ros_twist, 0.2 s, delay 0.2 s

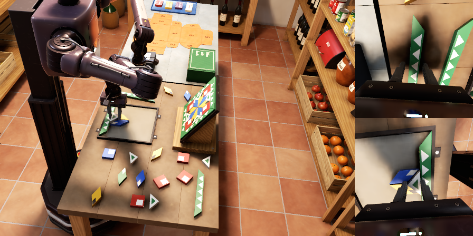R 205 -59 39, 0 -1 -100, -100 8 0, 33. L 292 222 27, 0 0 -100, -20 -98 0, 43. Base. Camera 421 -1185 1073, 5 74 -67, 100 0 7

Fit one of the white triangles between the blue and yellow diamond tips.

right_twist: {linear: {x: -0.002, y: -0.001, z: -0.002}, angular: {x: 0.03, y: 0.00, z: 0.00}}
right_gripper: {position: 0.048}
left_twist: {linear: {x: 0.001, y: 0.000, z: -0.003}, angular: {x: 0.00, y: 0.00, z: 0.00}}
left_gripper: {position: 0.019}
cmd_vel: {linear: {x: 0.000, y: 0.000}, angular: {z: 0.00}}
